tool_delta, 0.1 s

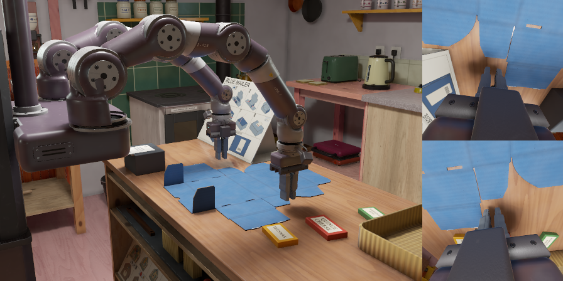R 206 472 1148, 0 100 0, 87 0 50, 12. L 30 473 1521, 0 100 0, -92 0 -38, 13. Base. Camera 516, 0 26 96, 100 1 0

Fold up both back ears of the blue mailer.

R498502512 L500498511501501500500 B500500500
